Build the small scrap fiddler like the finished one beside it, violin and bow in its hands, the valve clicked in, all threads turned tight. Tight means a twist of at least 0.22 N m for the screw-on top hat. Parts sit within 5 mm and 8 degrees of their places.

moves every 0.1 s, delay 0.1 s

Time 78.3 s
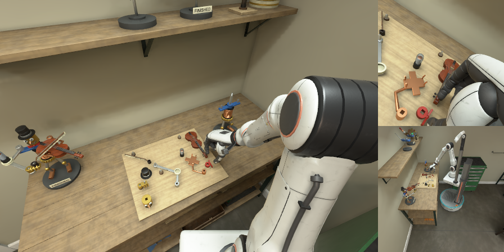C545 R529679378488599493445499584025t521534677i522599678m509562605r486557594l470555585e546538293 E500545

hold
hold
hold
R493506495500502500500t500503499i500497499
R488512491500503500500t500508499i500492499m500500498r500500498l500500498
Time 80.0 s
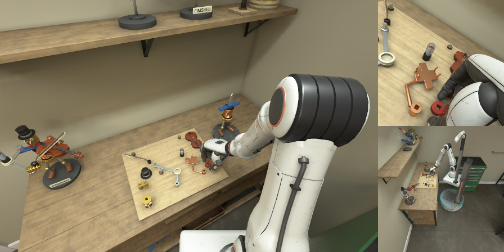C545 R526692376488599493447500585022t521536677i521597678m509562606r486557594l470555585e546542302 E500545

hold
hold
hold
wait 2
Rt500505500i500496500
hold
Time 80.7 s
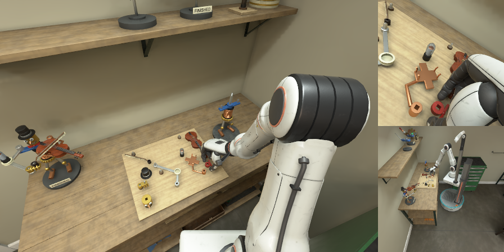C545 R525692376488599493447500585022t521536677i521597678m509562606r486557594l470555585e546542302 E500545

Rt500505500
Rt500505500i500496500
Rt500504500i500496500
Rt500504500i500496500
Rt500504500i500496500
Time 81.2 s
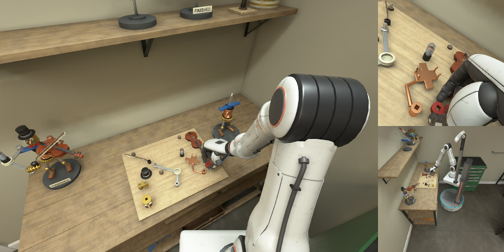C545 R525692376488599493447500585011t522544677i522591678m509562606r486557594l470555585e546542302 E500545

Rt500501500i500499500
R501500500t500504499i500496499m500500497r500500498l500500498
R501501500t500505498i500495498m500499495r500500496l501500496
R500501499t500507498i501493498r500500496
R500501499t500508498m500500495r500500496l501501496
Rm500500495r500500496l501501496
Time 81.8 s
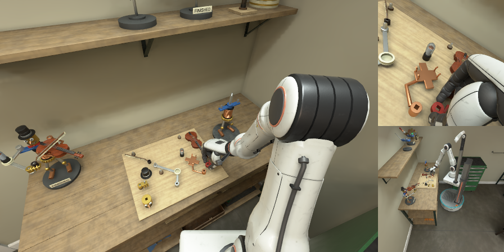C545 R526692376488599493447500585009t522545676i522589678m509561601r486557590l470555581e546542302 E500545

Rr500500496
Rm500500496r500501496l500501497
Rm500500496r500501496l500501497
hold
R500499499m500501496r499501497l500501497
